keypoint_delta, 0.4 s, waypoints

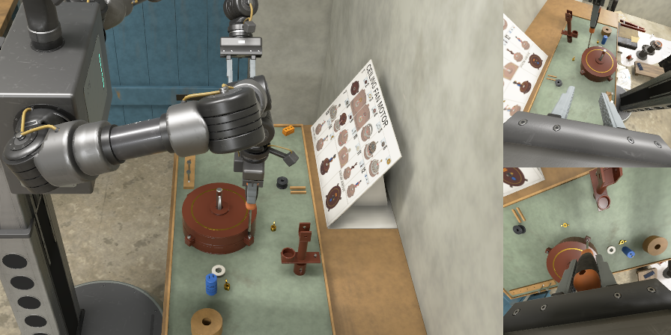R 39 1077 1058, -1 100 0, -3 0 -100, 33. L 8 1005 1394, 3 71 -71, -100 0 -5, 46. Base. Camera 1294, 2 69 73, 100 -4 0

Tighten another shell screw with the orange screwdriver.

R500500501482499456519499537 L500500500 B500500500
